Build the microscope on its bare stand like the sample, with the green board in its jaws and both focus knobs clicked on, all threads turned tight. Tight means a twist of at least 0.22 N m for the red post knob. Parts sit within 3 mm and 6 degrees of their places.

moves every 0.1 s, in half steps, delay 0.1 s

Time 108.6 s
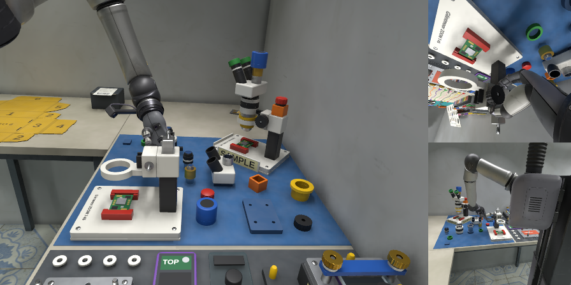C524 R474568383510502400550586507038t507511603i516560603m505563603r492535549e430477422

Rt504502501i504519501m500511502r500499504
R500498472t501499501i505524500m500514502r500500503
R499500486i506524500m500514502e512506499
R500500502496504500500t500497500i504516499m500515502
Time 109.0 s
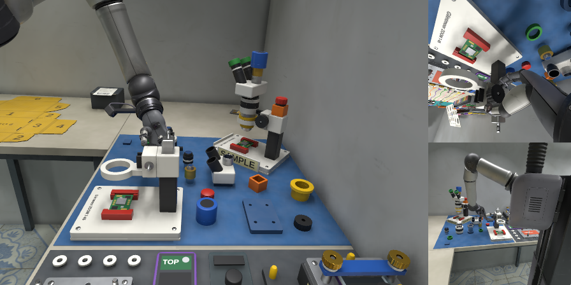C524 R473568383510502401550586507052t512509605i520578605m505569603r492534554e430477422

R507500518500508496500i500494501m501516503r500500501
R519502525508512492500i498488501m500504502
R537504524517520483500t501508500i497493502m500491500
R551504517525526477500t502527495i498489501m500478497r500500498
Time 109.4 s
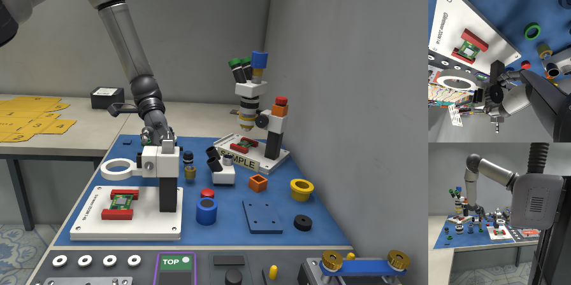C524 R475568385506504400552585506058t512507604i521577605m505580606r492534555e433478422

R562504505531530472500t500499500i499497500m500499500r500500501
R572508496534532470500i500499499m500501500r500500501
R586514491538534470500i500500499r500500501
R589512485538536466500
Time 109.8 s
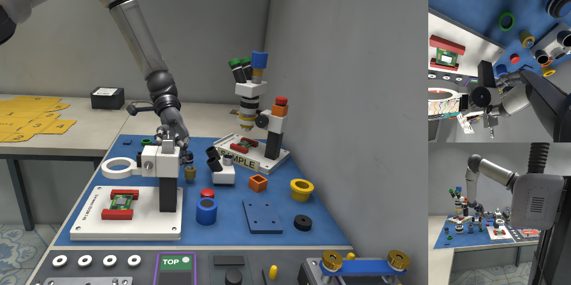C524 R485570386491520403566575509052t512508604i520573605m505572605r492534556e440477419

R591508481540538464500i500498500
R591508477542540462500
R601510471546542459500
R610514464550544457500
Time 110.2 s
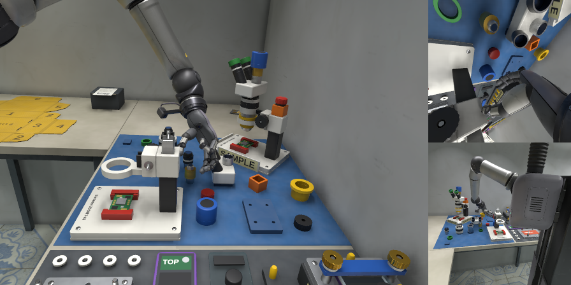C524 R499573384477545414581558508053t513506604i520572605m505572605r492534556e449478414

R614514464552546455500
R616514464552548455500
R616516464554548453500
R616518460554548453500
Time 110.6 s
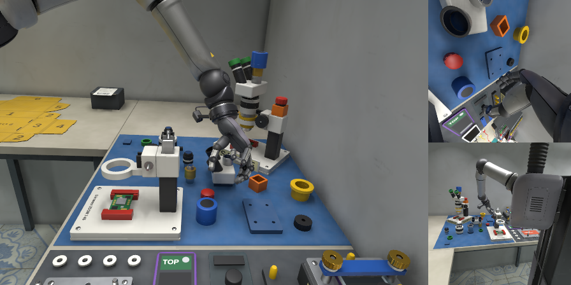C524 R518576379471573438594535497052t512507604i520571605m505572605r492534556e461480406

R616522458554548453500
R616526458552548455500
R614530458552548455500
R610534460548546457500
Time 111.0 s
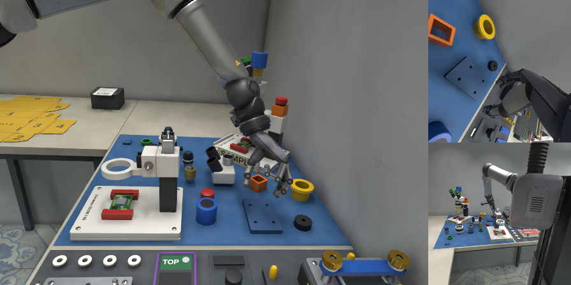C524 R538581373480593470597513478052t512507604i520571605m505572605r492534556e471485395

R596534463542540462500
R578534470534532468500
R553530479523520479500
R533526488513510487500
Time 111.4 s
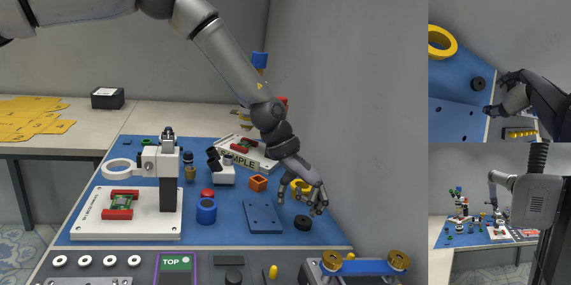C524 R554587368496600495591501458052t512507604i520571605m505572605r492534556e478495387

R518520495
R508514498502502498500
R502508500
hold
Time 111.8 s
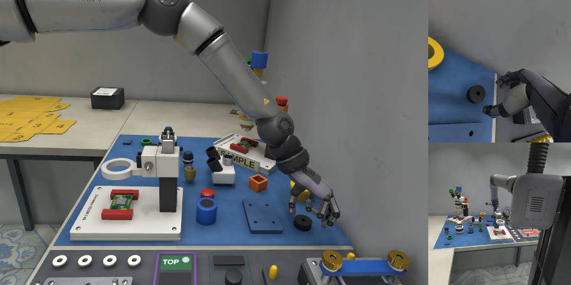C524 R558591367500600499589500455052t512507604i520571605m505572605r492534556e479499385

R498500500
hold
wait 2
Re498504504
Re497512512
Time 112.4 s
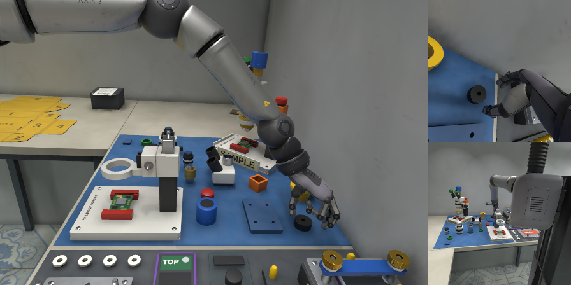C524 R558591367500600499589500455052t512507604i520571605m505572605r492534556e479499385

hold
Re493520520
Re491520523
Re491522525
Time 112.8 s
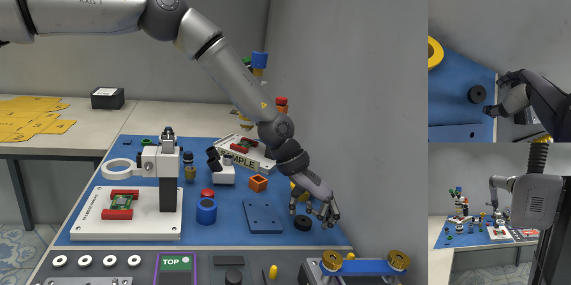C524 R558591367500600499589500455052t512507604i520571605m505572605r492534556e478501388

Re491522523
R498498500
hold
hold
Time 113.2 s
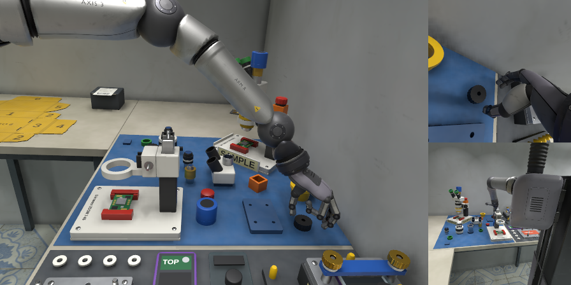C524 R558591367500600499589500455052t512507604i520571605m505572605r492534556e477504391

hold
hold
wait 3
R499506516502498500500
R498514530
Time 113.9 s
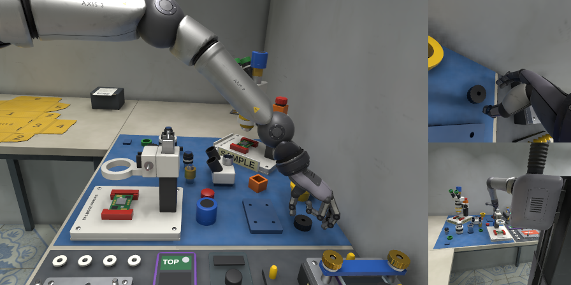C524 R558592367500600499589500455052t512507604i520571605m505572605r492534556e477504391

R498528536502498498500
R498536530t500504500i500496500m500496500
R499536518t500512500i500488500m500488500
R498528508t500512500i500488500m500488500
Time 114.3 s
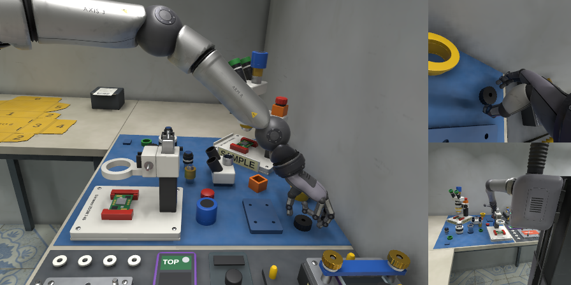C524 R558597373500600500590499456044t512511605i520567605m505568605r492534556e476510393

Rt500504500i500495500m500495500
Rt501505499i500498499m500498499r500500499
Rt501512497i500496499m500496498r500500498
Rt502520495i499492498m500492497r500500497
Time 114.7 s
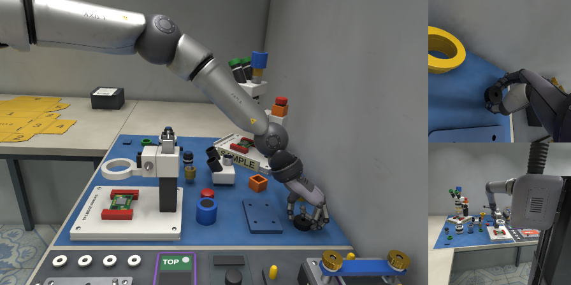C524 R558599373501600500590499456032t513517604i520562605m505562605r492534555e475512392

R498500498t501518496
Rt501518496i499490498m500490497r500500498
Rr500500498
Rr500500498
R496490500r500500498
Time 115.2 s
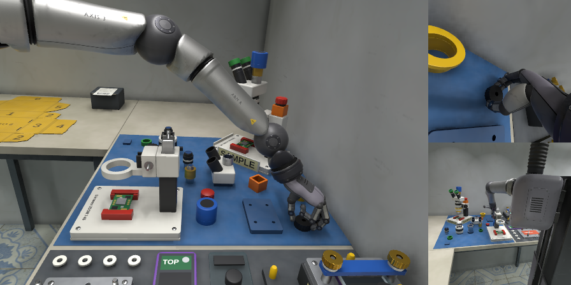C524 R558599373501600500590499456031t513518604i520561605m506562605r492534551e476512392

R496476502
R490460503506504504500r500500498
R480448503519510511500
R468446502531518520500
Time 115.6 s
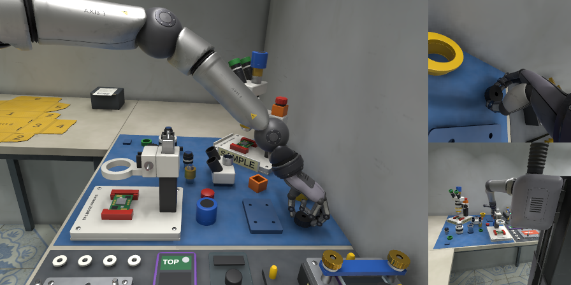C524 R557594373499600503589503454031t513518604i520561605m506562605r492534549e476506392

R456446500544526530500r500501498
R448448499552530537500
R440450497558534541500
R436452495560536543500
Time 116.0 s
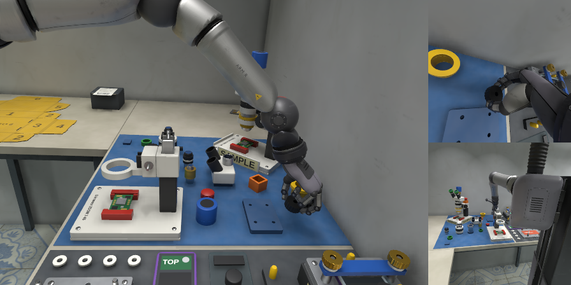C524 R549586374484594531578531446031t513518604i520561605m506561605r492535547e479491384

R431456492562536543500r500501499
R427460490562536545500
R425462488562536545500
R421466486562536545500
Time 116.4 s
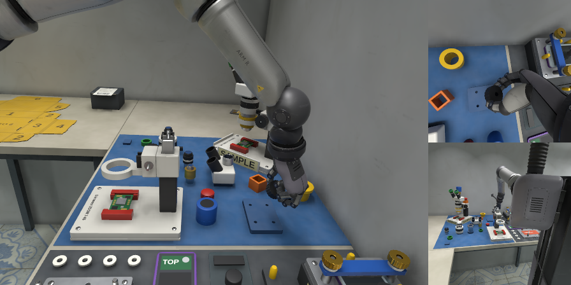C524 R537578374474571565554567449031t513518604i520561605m506561605r492536546e480482371

R417468482562536543500
R411470479562536543500e501490442
R406470473562536543500e501498450
R396472468560536543500e504508464
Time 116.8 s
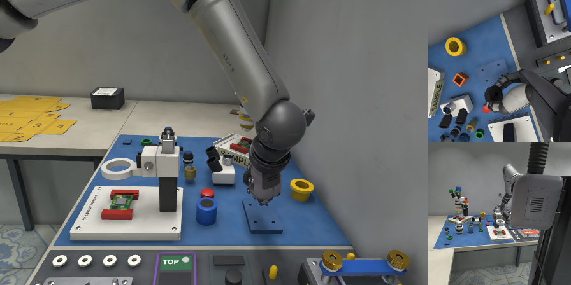C524 R523572372477537590526591469031t513518604i520561605m506561605r492536546e480479361

R384474460560536543500e507518476
R369476449552530535500e507520486
R356478438537522524500
R352484430521512513500
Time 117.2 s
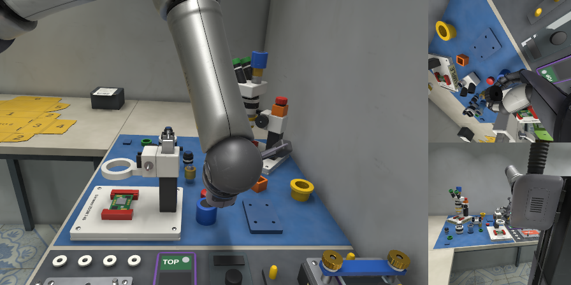C524 R504567364490504599503600496031t513518604i520561605m506561605r492536546e480481357

R354492430
R371502443
R394508466
R423510492
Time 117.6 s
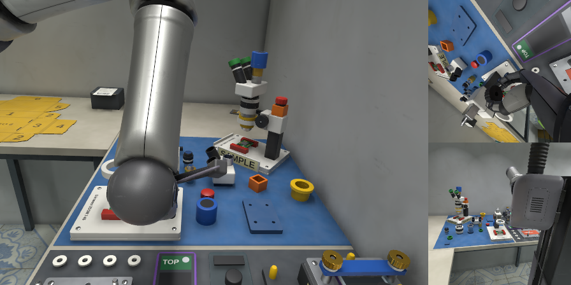C524 R482567354493500600501600500031t513518604i520561605m506561605r492536546e481484355

R451508513
R471504522
R487502521
R495500514
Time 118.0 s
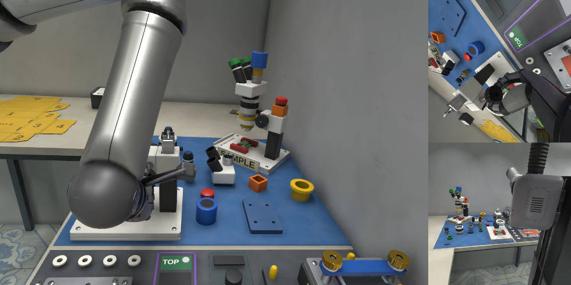C524 R476568357492500600501600500031t513518604i520561605m506561605r492536546e481484355

hold
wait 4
R498500502
R498500504
hold
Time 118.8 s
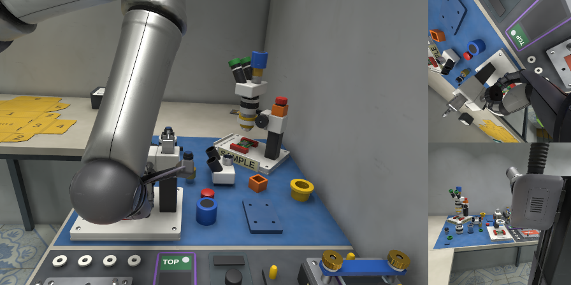C524 R476568357492500600501600500031t513518604i520561605m506561605r492536546e481484355

R498500504
hold
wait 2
R497498510
R497496518
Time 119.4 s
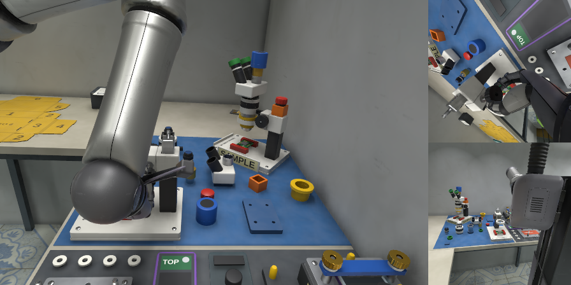C524 R476569358492500600500600500031t513518604i520561605m506561605r492536546e481483355

R497496524498500500500
R497496524
R497498520
R497498516
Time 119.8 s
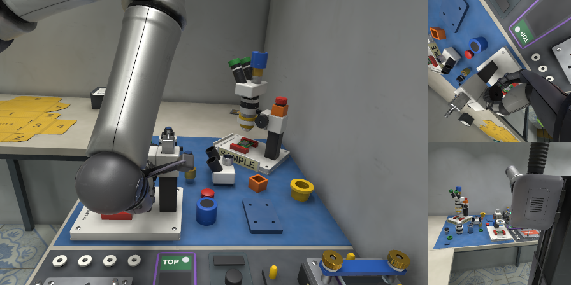C524 R476568362492501600500600499031t513518604i520561605m506561605r492536546e480481357

R497500510
hold
hold
R498498504t500519495m499491498
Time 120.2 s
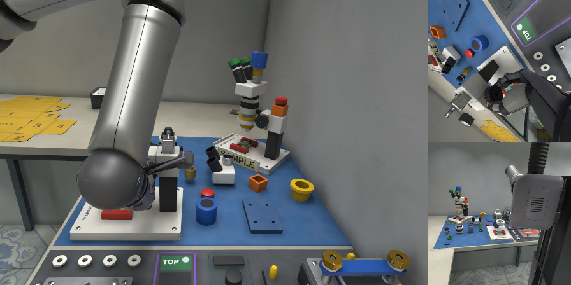C524 R475568362492501600500600499031t513518604i520560605m506561604r492536546e480481357

hold
hold
R499500490
R501500478
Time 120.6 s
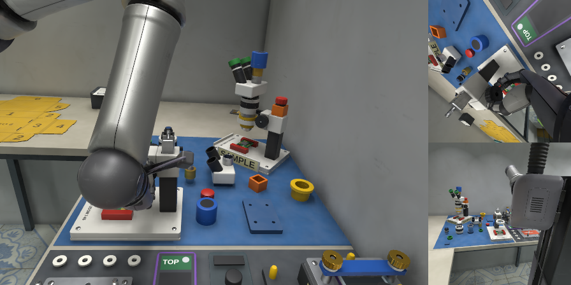C524 R475568363492501600500600499031t511518604i520560605m505562605r492536546e480481357

R501500474
R501500478
hold
hold
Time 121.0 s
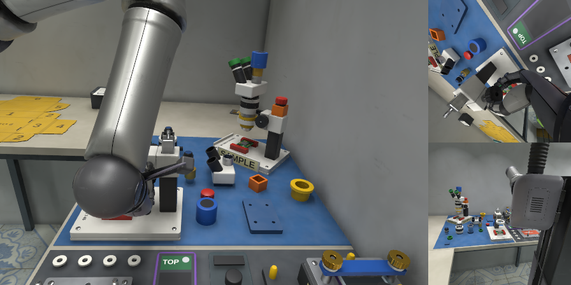C524 R476568359492501600500600499031t511518604i520560605m505562605r492536546e481483356

Rt503519495
hold
hold
R498498508502500500500
